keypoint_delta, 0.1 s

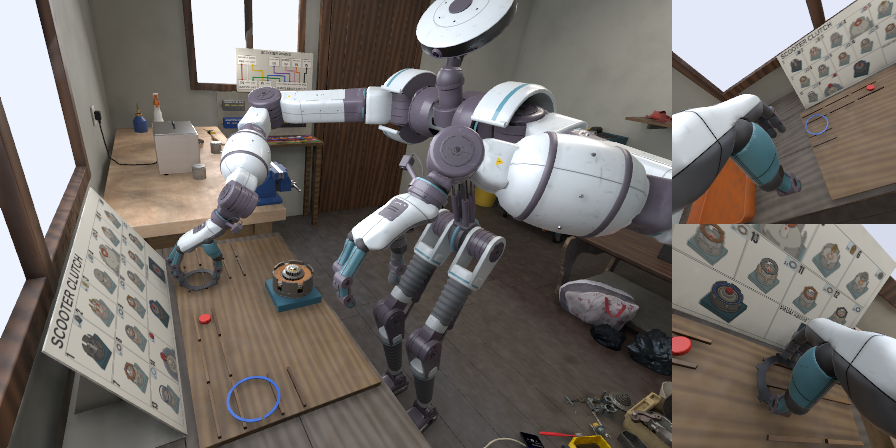R -344 607 860, -1 100 0, -98 -1 -21, 74, tips 21 11 153, 30 103 154, 5 107 154. L 89 363 519, 0 100 0, 84 0 54, 86, tips 21 -5 153, 30 -111 154, 5 -111 154. Base. Camera 647, 3 44 90, 100 -8 0

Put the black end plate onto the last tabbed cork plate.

R500492500486500497514500503t501515499i500490499m500495499 L500500500503500502496500497t500500500i500500500m500500500 B500500500
